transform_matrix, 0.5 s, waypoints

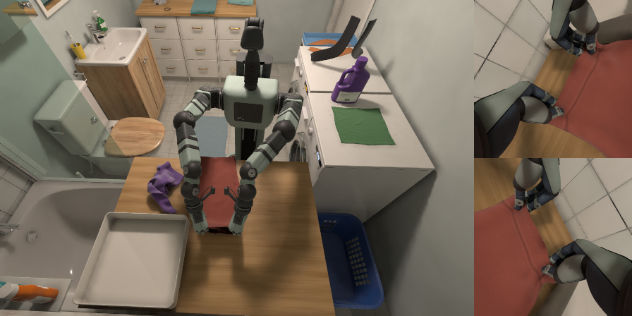R 690 -115 903, -5 -3 -100, 90 44 -6, 0, tips 15 34 104, 18 46 105, 4 40 105, -11 39 102. L 678 13 906, -5 1 -100, -97 23 5, 0, tips 14 -35 104, 18 -44 106, 4 -38 104, -11 -39 102. Base. Camera 973 63 1821, -58 -8 -81, -14 99 0
right matrix: -0.438 0.898 -0.050 0.690 0.899 0.437 -0.033 -0.115 -0.008 -0.059 -0.998 0.903; gripper: 0.000; thumb: 0.015 0.034 0.104; index: 0.018 0.046 0.105; middle: 0.004 0.040 0.105; ring: -0.011 0.039 0.102
left matrix: -0.232 -0.971 -0.053 0.678 -0.973 0.231 0.012 0.013 0.001 0.055 -0.999 0.906; gripper: 0.000; thumb: 0.014 -0.035 0.104; index: 0.018 -0.044 0.106; middle: 0.004 -0.038 0.104; ring: -0.011 -0.039 0.102
base: 0.000 0.000 0.000

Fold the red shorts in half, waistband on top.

right matrix: -0.446 0.895 -0.016 0.657 0.895 0.446 -0.018 -0.120 -0.009 -0.023 -1.000 0.942; thumb: 0.020 0.074 0.076; index: 0.016 0.020 0.090; middle: 0.005 0.028 0.097
left matrix: -0.240 -0.971 -0.011 0.645 -0.971 0.240 -0.001 0.009 0.003 0.011 -1.000 0.945; thumb: 0.020 -0.076 0.075; index: 0.015 -0.018 0.091; middle: 0.004 -0.029 0.097
